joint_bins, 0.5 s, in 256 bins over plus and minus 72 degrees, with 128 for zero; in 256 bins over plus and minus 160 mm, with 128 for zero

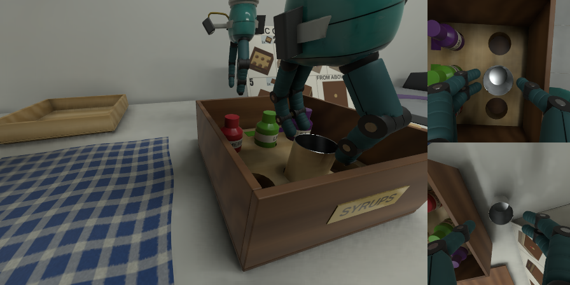R joints 109 36 -75 65 93 -91 53, 594 -60 924, 0 -1 -100, 100 0 0, 73, tips 0 -46 146, 12 45 147, -12 45 146. L joints 113 30 -82 113 -99 65 -55, 360 -127 902, 9 -32 -94, -97 -26 -1, 55, tips 0 36 145, 12 -36 147, -12 -35 146. Torso joints 429. Base. Head 0 30. Camera 193 0 988, 87 0 -50, 0 -100 0

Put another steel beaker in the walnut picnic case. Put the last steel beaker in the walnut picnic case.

128 128 128 128 128 129 128 149 128 128 128 128 128 128 128 128 128 128 155 135 146 141 135 123 149 128 131 128 128 126 128 128 125 128 128 128 128 128 128 128
